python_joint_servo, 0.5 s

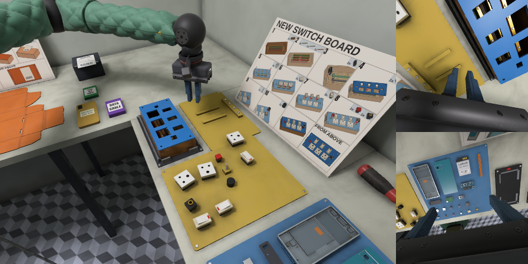R joints 92 60 -83 113 -86 97 -126, 704 -314 233, 0 0 -100, 0 -100 0, 110. L joints 79 63 -84 115 -96 89 97, 690 334 78, -1 0 -100, -70 71 0, 17. Torso joints 615. Base. Camera 459 -242 489, 28 69 -67, 90 -42 -6
right.servo_j([1.614, 1.046, -1.453, 1.981, -1.493, 1.701, -2.200])
right.gripper.move(0.110)
left.servo_j([1.374, 1.092, -1.465, 2.006, -1.679, 1.545, 1.686])
left.gripper.move(0.017)
torso.move(0.615)
base.move(0.000, 0.000, 0.000)

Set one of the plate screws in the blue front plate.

right.servo_j([1.616, 1.047, -1.452, 1.983, -1.492, 1.702, -2.198])
left.servo_j([1.377, 0.956, -1.461, 1.697, -1.695, 1.532, 2.222])
left.gripper.move(0.016)
